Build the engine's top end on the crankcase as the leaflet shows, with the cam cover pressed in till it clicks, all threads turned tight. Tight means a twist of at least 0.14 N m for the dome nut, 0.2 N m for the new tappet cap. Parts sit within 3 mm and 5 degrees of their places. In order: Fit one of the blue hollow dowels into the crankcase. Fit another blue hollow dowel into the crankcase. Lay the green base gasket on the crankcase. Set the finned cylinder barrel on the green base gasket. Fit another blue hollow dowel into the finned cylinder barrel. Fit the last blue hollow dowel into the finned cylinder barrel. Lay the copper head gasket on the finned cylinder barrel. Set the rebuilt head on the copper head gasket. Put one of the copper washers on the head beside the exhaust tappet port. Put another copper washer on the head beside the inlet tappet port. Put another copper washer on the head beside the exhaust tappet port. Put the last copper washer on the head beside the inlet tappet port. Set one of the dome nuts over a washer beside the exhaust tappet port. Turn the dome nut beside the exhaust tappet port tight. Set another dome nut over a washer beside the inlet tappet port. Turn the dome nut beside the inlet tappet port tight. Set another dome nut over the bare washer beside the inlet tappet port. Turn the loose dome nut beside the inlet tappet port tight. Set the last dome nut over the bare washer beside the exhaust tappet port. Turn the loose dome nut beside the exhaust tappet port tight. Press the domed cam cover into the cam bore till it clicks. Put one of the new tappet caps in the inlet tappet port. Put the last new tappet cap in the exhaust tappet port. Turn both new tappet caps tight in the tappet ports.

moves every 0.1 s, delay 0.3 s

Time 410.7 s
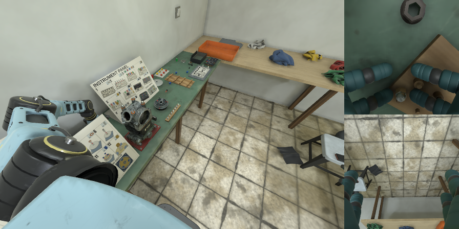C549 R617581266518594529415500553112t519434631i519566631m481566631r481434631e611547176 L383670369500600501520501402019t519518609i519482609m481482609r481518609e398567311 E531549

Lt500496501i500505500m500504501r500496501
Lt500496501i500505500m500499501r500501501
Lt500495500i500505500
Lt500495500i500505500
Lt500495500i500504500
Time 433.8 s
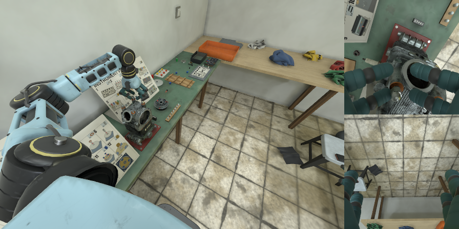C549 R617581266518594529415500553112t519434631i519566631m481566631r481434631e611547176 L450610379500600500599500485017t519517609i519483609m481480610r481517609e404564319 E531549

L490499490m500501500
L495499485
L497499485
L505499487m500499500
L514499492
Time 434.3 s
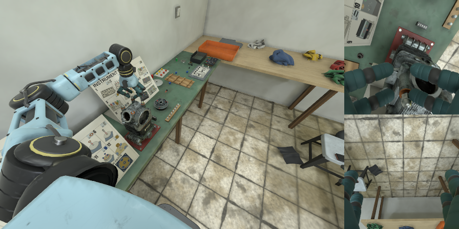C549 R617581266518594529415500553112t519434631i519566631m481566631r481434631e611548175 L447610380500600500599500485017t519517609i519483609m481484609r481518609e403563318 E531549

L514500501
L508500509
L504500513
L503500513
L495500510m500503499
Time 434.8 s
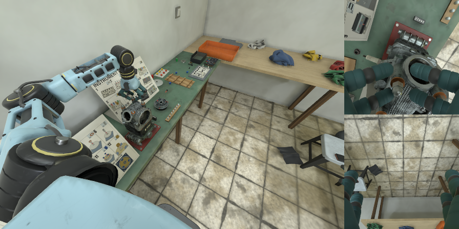C549 R617581266518594529415500553112t519434631i519566631m481566631r481434631e611548176 L450610377500600500599500485017t519517609i519483609m481483609r481517609e402563317 E531549

L486500505m500504499
L485499497
L491499489m500501500
L495499485
L497499485m500499500
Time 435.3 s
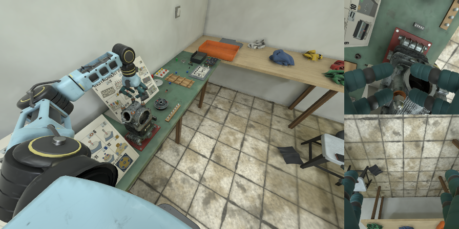C549 R617581266518594529415500553112t519434631i519566631m481566631r481434631e610548175 L449610381500600500599500485017t519517609i519483609m481482609r481517609e405565319 E531549

L505499488
L514499492
L514500501
L508500508
L504500513
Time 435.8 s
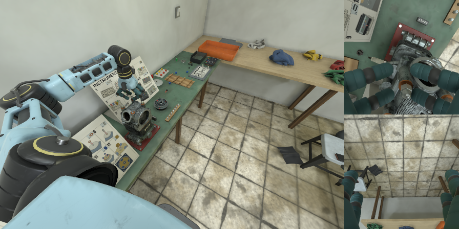C549 R617581266518594529415500553112t519434631i519566631m481566631r481434631e610548175 L447610377500600500599500485017t519517609i519483609m481483609r481518610e400561316 E531549

L503500513
L495500510m500503499
L486499505m500504499
L485498497
L491498490m500501500
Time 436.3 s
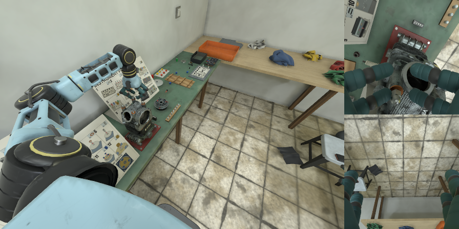C549 R617581266518594529415500553112t519434631i519566631m481566631r481434631e611547176 L451610380500600500599500485017t519517609i519483609m481480610r481517609e406565319 E531549

L495499486
L497500485m500499500
L505500487
L514500492
L514499501
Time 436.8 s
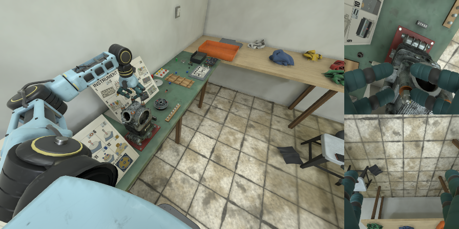C549 R617581266518594529415500553112t519434631i519566631m481566631r481434631e610548175 L446610379500600500599500485017t519517609i519483609m481484609r481519610e401562316 E531549

L508500508
L504500512
L503500513
L495500511m500503499
L486499506m500504498
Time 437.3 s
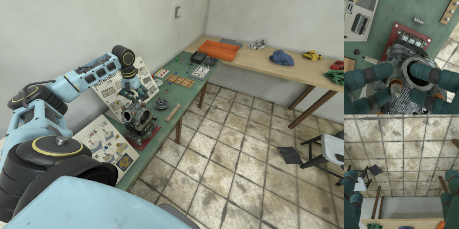C549 R617581266518594529415500553112t519434631i519566631m481566631r481434631e611548176 L450610378500600500599500485017t519517609i519483609m481481610r481517609e403564318 E531549

L485499497
L491499489m500501500
L495499485
L497499485
L505499487m500499500
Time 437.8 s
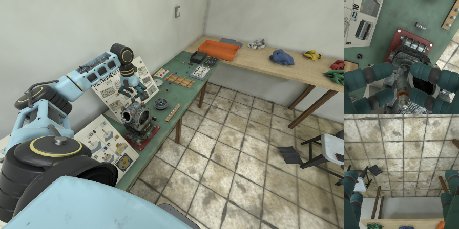C549 R617581266518594529415500553112t519434631i519566631m481566631r481434631e610548175 L447610381500600500599500485017t519517609i519483609m481483609r481517609e404564318 E531549

L514499492
L514500501
L508500509
L504500513
L504500513m500503499
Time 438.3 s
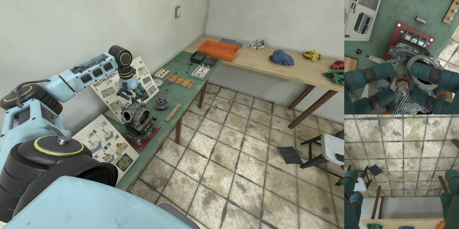C549 R617581266518594529415500553112t519434631i519566631m481566631r481434631e611548176 L448610376500600500599500485017t519517609i519483609m481483609r481517609e401562316 E531549

L500500509
L494499505m500504499
L492499501
Lm500501500
hold
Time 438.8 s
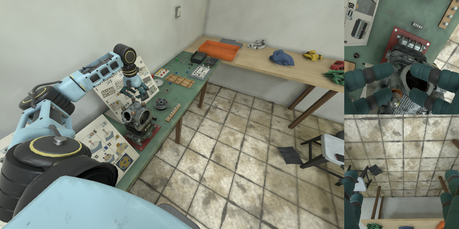C549 R617581266518594529415500553112t519434631i519566631m481566631r481434631e611547175 L451610381501600499599499485017t519517609i519483609m481481610r481517609e406566319 E531549

Lm500499500
hold
hold
hold
L494499499
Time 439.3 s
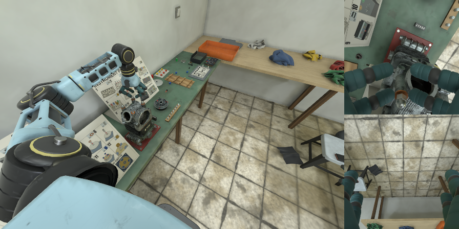C549 R617581266518594529415500553112t519434631i519566631m481566631r481434631e611548175 L449610382500600500599500485017t519517609i519483609m481483609r481517609e406565319 E531549

L490499499500501501500
L492499495
L496499489
L497499485
L497499484
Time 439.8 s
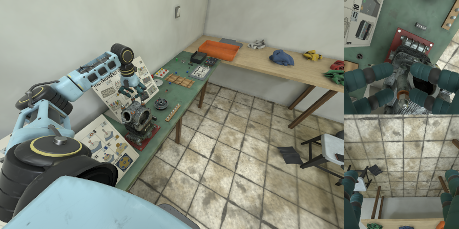C549 R617581266518594529415500553112t519434631i519566631m481566631r481434631e611548175 L447610382500600500599500485017t519517609i519483609m481483609r481517609e405565319 E531549

L504499486
L513499492
L514500501r500498499
L509500509r500499500
L505500512
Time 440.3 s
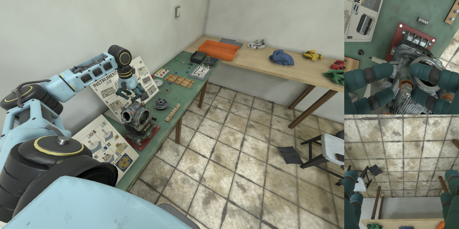C549 R617581266518594529415500553112t519434631i519566631m481566631r481434631e610548175 L446610377499600500599501485017t519517609i519483609m481483609r481518610e401562316 E531549

L503500513m500502499
L494500510m500503499
L485499505m500504499r500501500
L485499497m500502499
L491499490
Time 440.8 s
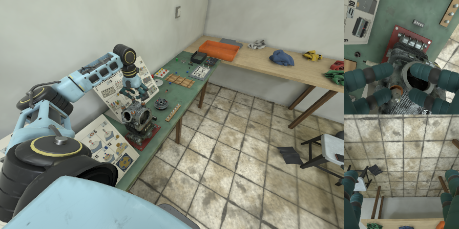C549 R617581266518594529415500553112t519434631i519566631m481566631r481434631e611547175 L451610380500600500599500485017t519517609i519483609m481480610r481517609e406566319 E531549

L495499486
L497499484m500499500r500499499
L505499487r500497499
L514499492
L514500501
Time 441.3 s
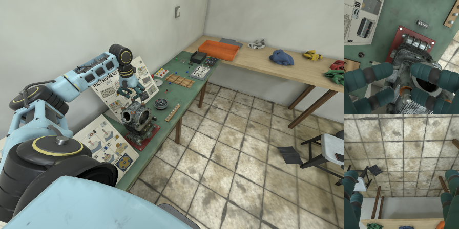C549 R617581266518594529415500553112t519434631i519566631m481566631r481434631e611548175 L446610379499600500599501485017t519517609i519483609m481484609r481519610e403563317 E531549

L508501508
L504500512
L504500513r500501500
L500499509m500503499
L494499504m500504499
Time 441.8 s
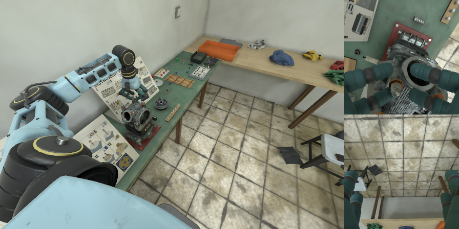C549 R617581266518594529415500553112t519434631i519566631m481566631r481434631e611547176 L450610378499600500599501485017t519517609i519483609m481481610r481517609e404565318 E531549

L492498496
L493499490m500501500
hold
L498500495m500499500
L500500498
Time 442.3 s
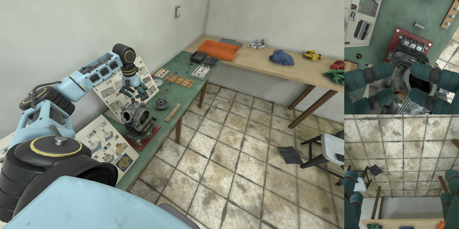C549 R617581266518594529415500553112t519434631i519566631m481566631r481434631e610548175 L449610381499600500599501484017t519517609i519483609m481484609r481518609e405566319 E531549

hold
hold
Lt500495500i500505500m500505500r500495500
hold
Lt500495500r500495500
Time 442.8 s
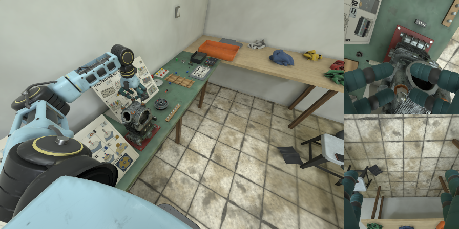C549 R617581266518594529415500553112t519434631i519566631m481566631r481434631e611548175 L448610379499600500599501484017t519517609i519483609m481483609r481518609e404565318 E531549

Lt500495500i500505500m500505500r500495500
Lt500495500i500505500m500499500r500500499
Lt500495500i500505500r500500499
Lt500495500i500505500m500499499
Lt500498500i500503500m500501499
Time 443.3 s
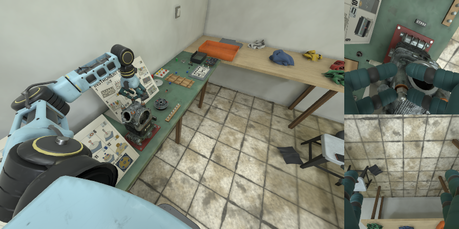C549 R617581266518594529415500553112t519434631i519566631m481566631r481434631e611548175 L448610379499600500599501484007t519511609i519488609m481487609r481513610e404565318 E531549

Lt500497497i500506495m500509495r500492495
L501499498500505500500t500495495i500509492m500512492r500489493
L502499498500512500500t500498497i500504496m500506496r500494496
L503499498500518500500t500501500i500499500m500502499r500498499
L503499497500521500500t500502501
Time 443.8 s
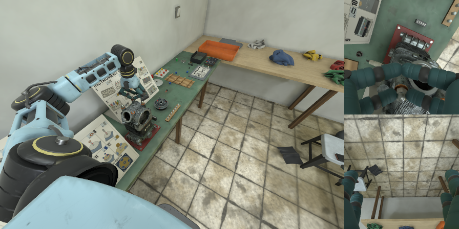C549 R617581266518594529415500553112t519434631i519566631m481566631r481434631e611548175 L448610379499600500599501484000t519506608i519494608m481487609r481513608e404565318 E531549

L503499497500522500500i500499500
L503500497500522499500
L503500497500522499500t500494495i500509492m500512491r500488492
L503500497501522500500t500487489i500518483m500520481r500480482
L503500497501521500500t500485485i500521477m500524474r500477475
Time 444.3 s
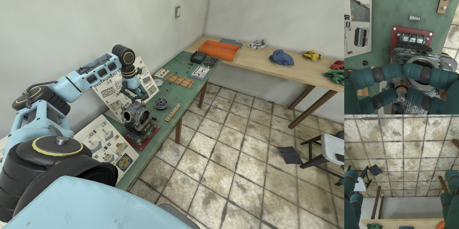C549 R617581266518594529415500553112t519434631i519566631m481566631r481434631e611548175 L450610378499600500590501457000t519507608i519493608m481487609r481513609e404565318 E531549

L502500497500518500500t500489490i500516484m500521479r500480480e499496500
L501500497500511500500t500493492i500512488m500518483r500483484
L500500498500505500500t500496496i500507493m500515488r500486489
Lt500499498i500503496m500511492r500490493
Lt500502500i500498499m500506496r500495496
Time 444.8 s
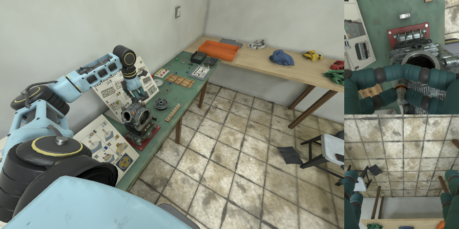C549 R617581266518594529415500553112t519434631i519566631m481566631r481434631e611548175 L451610378500600500572500431000t519505606i519496605m481488609r481511608e404564318 E531549

Lt500505502i500494502m500502499r500499499
hold
L500499499t500506502i500493503m500500499r500501500
Lt500507502i500492503m500498500r500503501
Lt500508501i500491502m500496500r500504501
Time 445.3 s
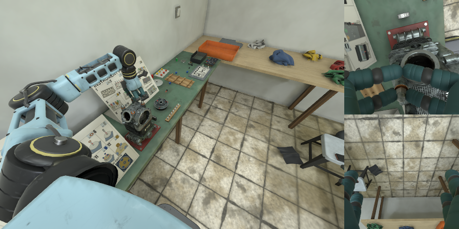C549 R617581266518594529415500553112t519434631i519566631m481566631r481434631e611548175 L451610377500600500571501429000t519509607i519492606m481487609r481512608e403563318 E531549

hold
Lm500497500r500503500
L499499499500498500500t500501500i500499500
L498499500500488500500r500501500
L497500501500476500500t500499500
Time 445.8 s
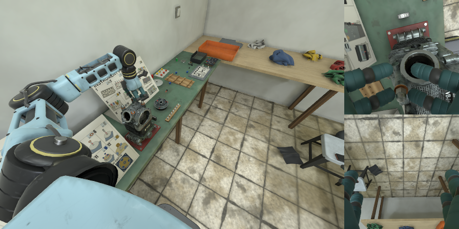C549 R617581266518594529415500553112t519434631i519566631m481566631r481434631e611548175 L451610377500600500571501429020t519518609i519482609m481484609r481516609e403563318 E531549

L495500502500465500500i500501500
L493500502500458500500
L492499501500454500500t500499500i500501500
L492499500500454500500i500501500
L493499499500457500500
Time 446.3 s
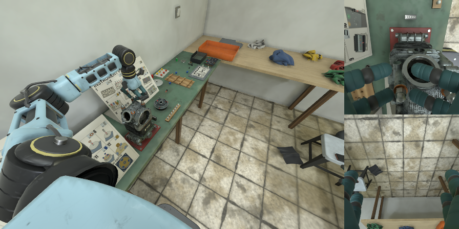C549 R617581266518594529415500553112t519434631i519566631m481566631r481434631e611548175 L450610378500600500589500454020t519518609i519482609m481483609r481517609e403564318 E531549

L494499499500464500500
L496500499500477500500
L498500499500489500500
hold
hold
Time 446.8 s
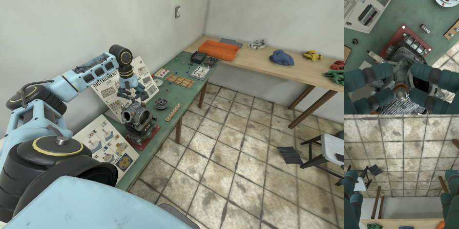C549 R617581266518594529415500553112t519434631i519566631m481566631r481434631e611548175 L447610379500600500599500517018t519517609i519483609m481482609r481517609e402563317 E531549

hold
Lt500495500i500505500m500505500r500495500
hold
Lt500495500i500505500m500505500r500495500
Lt500495500i500505500m500505500r500495500
Lt500495500i500505500m500499500r500500499
Lt500495500i500505500m500499499r500501499
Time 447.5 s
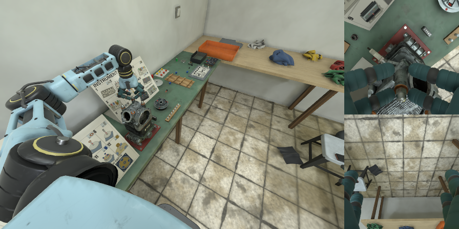C549 R617581266518594529415500553112t519434631i519566631m481566631r481434631e611548175 L447610379500600500597500522012t519514609i519486609m481485609r481514609e402563317 E531549

Lt500495500i500505500m500499499r500501499
Lt500496500i500505500
Lt500497497i500505496m500508496r500493496
Lt500496495i500508492m500511493r500489493
L500499499500502500500t500499497i500503496m500506497r500494497
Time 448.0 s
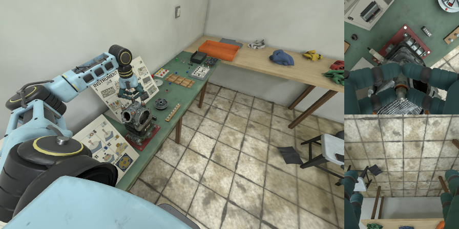C549 R617581266518594529415500553112t519434631i519566631m481566631r481434631e611548175 L447610379500600500598500522000t519506609i519493609m481486609r481514609e402563317 E531549

L501499499500507500500t500499500i500501499m500503499r500497499
L502499499500512500500t500500501
L502499499500516500500
L502499499500518500500i500501500
L503499499500519500500i500501499
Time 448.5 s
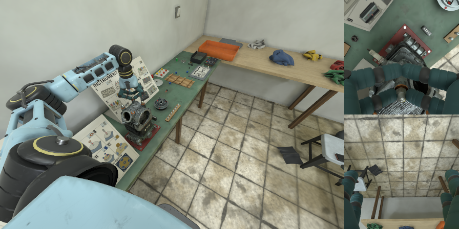C549 R617581266518594529415500553112t519434631i519566631m481566631r481434631e611548175 L447610379500600500598500517000t519506608i519494608m481487609r481512609e402563317 E531549

L503499499500518500500
L502499499500516500500
L501500499500512500500
hold
L500499499
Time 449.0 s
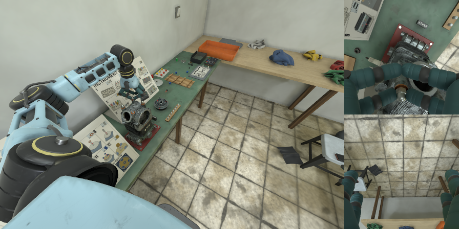C549 R617581266518594529415500553112t519434631i519566631m481566631r481434631e611548175 L448610379500600499599500488000t519506609i519493608m481487609r481512609e403564318 E531549

hold
Lt500499499i500502499
hold
L500500499501503500500
L501500499501507500500
L502499498500512500500
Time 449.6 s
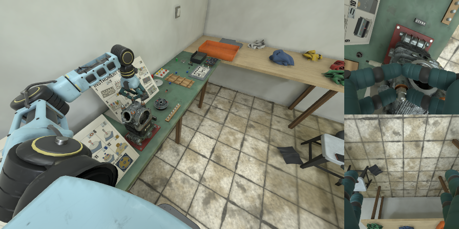C549 R617581266518594529415500553112t519434631i519566631m481566631r481434631e611548175 L448610379500600499598500482000t519506608i519493608m481487609r481513609e404564318 E531549

L502499498500516500500
L502500498500518500500
L503500498500519500500
L502499498500518500500
L502499498500516500500
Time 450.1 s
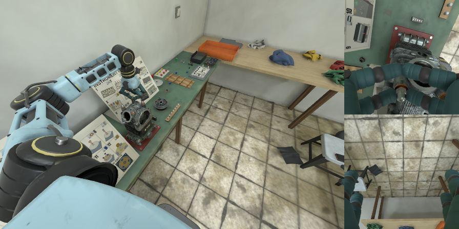C549 R617581266518594529415500553112t519434631i519566631m481566631r481434631e611548175 L449610379500600500594500467000t519506608i519493608m481487609r481513609e404564318 E531549

L501500498500512500500
hold
hold
L500499499
hold
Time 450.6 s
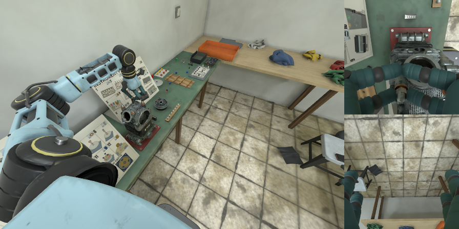C549 R617581266518594529415500553112t519434631i519566631m481566631r481434631e611548175 L450610378499600500584501445000t519506608i519493608m481487609r481513609e404564318 E531549

hold
L501500498500506500500
L501500498500512500500
L502499497500518500500
L502499497500520500500
L502499496500520500500
L502500497500518500500
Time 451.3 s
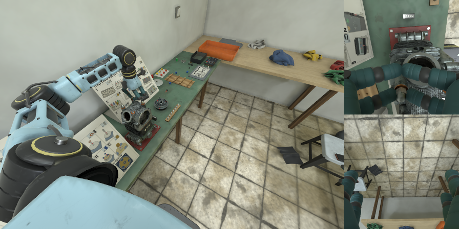C549 R617581266518594529415500553112t519434631i519566631m481566631r481434631e611548175 L450610378499600500580501440000t519506608i519493608m481487609r481513609e404564318 E531549

L501500497500512500500
hold
hold
L500499499
hold
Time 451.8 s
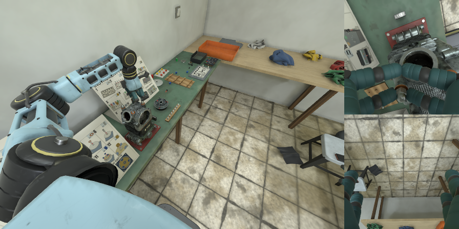C549 R617581266518594529415500553112t519434631i519566631m481566631r481434631e611548175 L451610377499600500560501420000t519506608i519493608m481487609r481512609e404564318 E531549

hold
Lt500502500i500499500m500502499r500498499
Lt500507500i500494500m500498499r500502499
Lt500510501i500490501m500496500r500504500
Lr500505500
Lm500497500
Lt500502500i500497500r500502500
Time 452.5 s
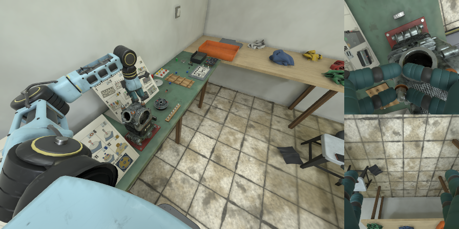C549 R617581266518594529415500553112t519434631i519566631m481566631r481434631e611548175 L451610377499600500559500419006t519512609i519489609m481485609r481514609e404564318 E531549

hold
L499500499500498500500
L498500501500487500500
L497499502500473500500
L495499503500460500500
L493499503500453500500
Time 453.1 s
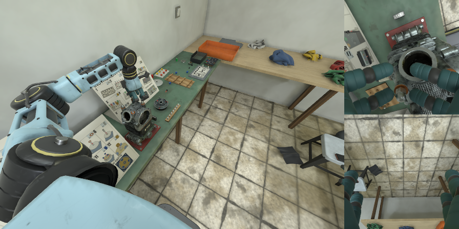C549 R617581266518594529415500553112t519434631i519566631m481566631r481434631e611548175 L451610377499600500560501420018t519517609i519483609m481483609r481517609e404564318 E531549

L492500502501450500500e498497499
L492499501501449500500
L492499500501452500500
L493499499500459500500
L495500499500473500500
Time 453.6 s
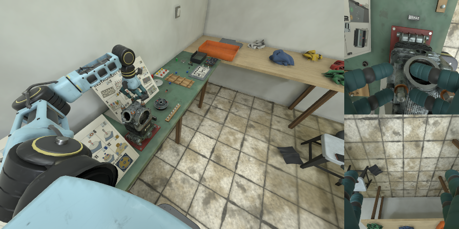C549 R617581266518594529415500553112t519434631i519566631m481566631r481434631e611548175 L449610378499600500594500465018t519517609i519483609m481483609r481517609e404564318 E531549

hold
hold
hold
hold
Lt500495500i500505500m500505500r500495500
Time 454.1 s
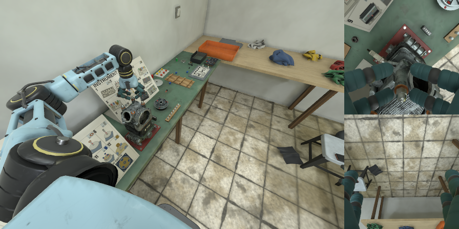C549 R617581266518594529415500553112t519434631i519566631m481566631r481434631e611548175 L447610379500600500598500519018t519517609i519483609m481483609r481517609e402563317 E531549

hold
Lt500495500i500505500m500505500r500495500
Lt500495500i500505500m500505500r500495500
Lt500495500i500505500m500500499r500500499
Lt500495500i500505500
Lt500495500i500505500m500500499r500501499
Lt500498500i500503500r500499500
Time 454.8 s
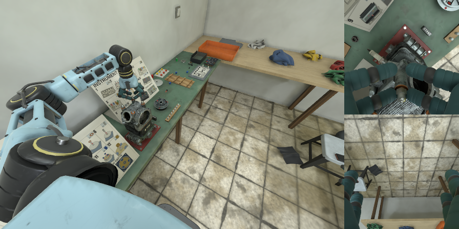C549 R617581266518594529415500553112t519434631i519566631m481566631r481434631e611548175 L447610379500600500598501519007t519511609i519488609m481487610r481513610e402563317 E531549

L500499499500503500500t500497496i500506495m500508495r500492495
L501499499500508500500t500495494i500509491m500512492r500488492
L502499499500514500500t500498497i500504495m500506496r500494496
L503499499500518500500t500501501i500499500m500502499r500498499
L503499499500520500500
